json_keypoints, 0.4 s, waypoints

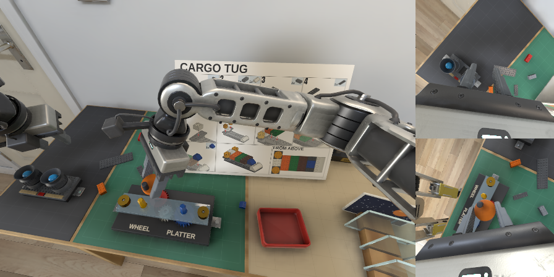R 324 91 914, -18 39 -90, 91 42 0, 44. L 444 329 934, 40 11 -91, 26 -97 0, 37. Base. Camera 119 -8 1263, 67 -7 -74, -10 -100 0
{"right": {"points": [344.9, 44.6, 1023.0, 294.8, 77.8, 914.4, 352.9, 104.5, 914.5]}, "left": {"points": [396.0, 315.6, 1043.1, 451.6, 301.0, 934.0, 436.7, 356.3, 934.0]}, "base": [0.0, 0.0, 0.000]}

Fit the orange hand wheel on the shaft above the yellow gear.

{"right": {"points": [344.8, 45.2, 1019.5, 299.4, 81.0, 910.9, 348.6, 103.2, 911.1]}, "left": {"points": [395.9, 315.5, 1043.2, 451.6, 301.0, 934.0, 436.6, 356.2, 934.0]}, "base": [-0.1, 0.1, 0.000]}
